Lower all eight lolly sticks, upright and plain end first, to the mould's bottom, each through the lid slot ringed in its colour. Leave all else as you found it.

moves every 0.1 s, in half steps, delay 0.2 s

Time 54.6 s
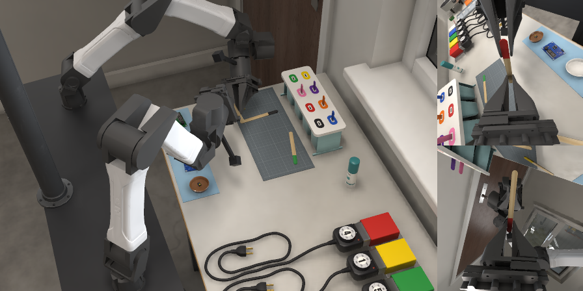C548 R499754516518508598404525515011 L506770517506556417404527511009

hold
hold
R497500504500500500495 L500504502497498504518
R497500504500500500495
R500498502500500500495
hold
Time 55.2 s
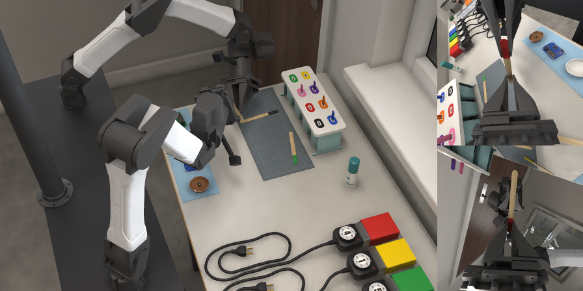C548 R499754516518509598404525515009 L506770517506556417404526510023

R501498496499504504500 L497494514
R507494483498510508500 L495480538
R522486482497526516500 L496476552507502493500
R549478491495544524500 L500488551527508477500
R575474504494560529500 L504506542546514464500
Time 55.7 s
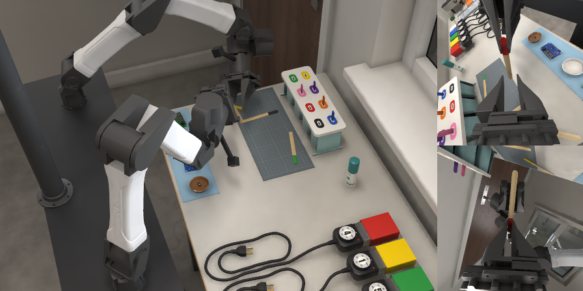C548 R500754514522510597404522519009 L505767521506556417404526510027

R584470516496566530500 L507510538555516460500
R585466523499568526500 L510512543557516460500
R586470527500568520500 L511514541558518462500
R589474525501570516500 L511520539562518465500
R589476525504570513500 L511522539563518469500
